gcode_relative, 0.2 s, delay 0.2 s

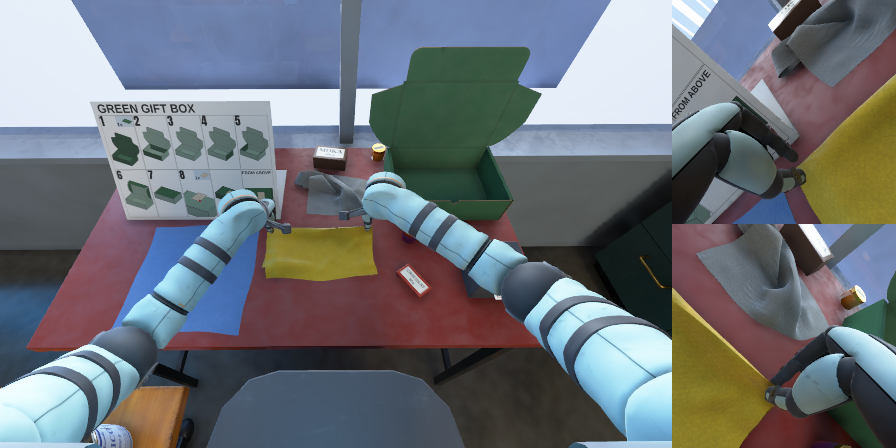R 529 -80 842, -17 0 -99, 99 0 -17, 0, tips 13 33 103, 14 46 104, 6 38 52. L 532 163 839, 0 -1 -100, -100 0 0, 2, tips 12 -27 104, 15 -49 107, 5 -36 60. Base. Head 0 52. Camera 87 0 1465, 58 0 -81, 0 -100 0

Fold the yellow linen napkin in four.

T2 G91 G1 X0.3 Y0.4 Z-5.5 A0.0 B0.0 C0.0 S17.1
T2 M100 (thumb) 1.0 -1.1 0.1
T2 M100 (index) -0.3 1.3 -0.8
